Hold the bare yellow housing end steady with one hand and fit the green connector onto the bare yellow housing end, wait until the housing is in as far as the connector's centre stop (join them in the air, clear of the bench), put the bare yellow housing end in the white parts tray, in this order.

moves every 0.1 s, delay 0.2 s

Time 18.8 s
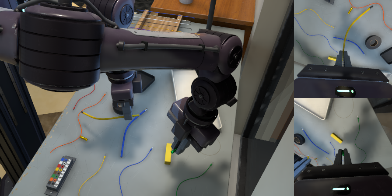C545 R516651360474596509556522420006e472553326 L487649381510599487494513599004e506540445

R470479536513510511500 L488486481480485499500
R464485518509506508500 L491489485483487500500
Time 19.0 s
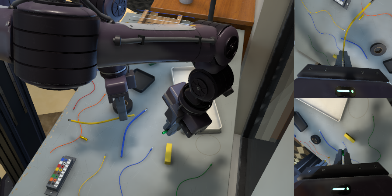C545 R511646371468592523546536419006e471551325 L484645376514596474482528594004e506540447

R466492505506504505500 L497491490488491501500e503503508
R474497497 L502495496492495501500
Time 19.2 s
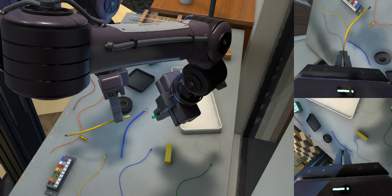C545 R505642377463587532538546420006e470552321 L482643372518591462472541587004e507541449

R485499496 L504497500495497500500
R494500499
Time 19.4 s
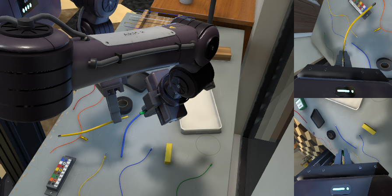C545 R498640377462585536535550421006e465553315 L481641370520588456467548581004e508542451

hold
hold
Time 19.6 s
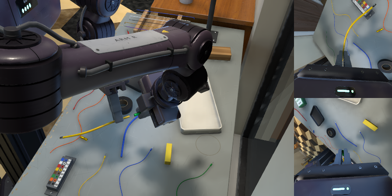C545 R495640376462585537535550421006e463554312 L482641370520586454465550579004e508543453

hold
hold
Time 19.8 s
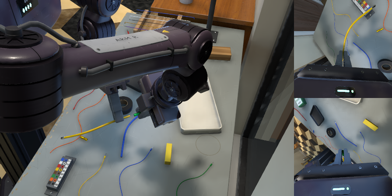C545 R495641376461585537535550421006e463554312 L483641370520586454465550579004e508543453

hold
R497499501 L500499501500500501500
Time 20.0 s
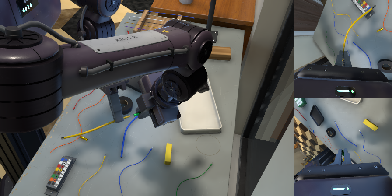C545 R495641376461585537535550421006e463554312 L482641370520586454465550579004e508543453

R496499501 L500499501499501502500
R496499501 L499499501
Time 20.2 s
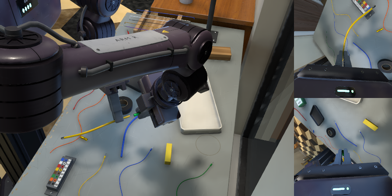C545 R495641376461585537535550421006e463554312 L482641370520586454465550579004e508543453

R496499501 L499499501499501501500
R496499500
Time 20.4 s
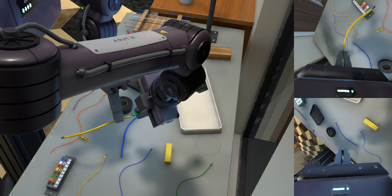C545 R494640376461585537535550421006e463554311 L483641370518586453465550579004e509543454

hold
R498500500 L499499501
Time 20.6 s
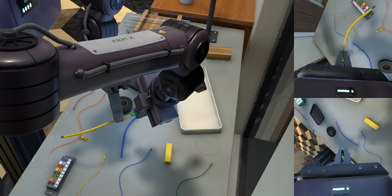C545 R494640376461585537535550421006e462554311 L483641370517586453465550579004e509543455

hold
hold
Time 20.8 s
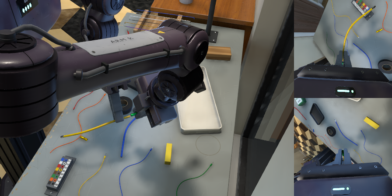C545 R494640376462585537535550421006e462554310 L482641370517586453465550579004e509543455

R499499501
hold
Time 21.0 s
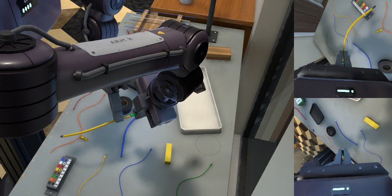C545 R493640376461585537535550421006e462554310 L482641370517586453465550579004e509543455

hold
hold
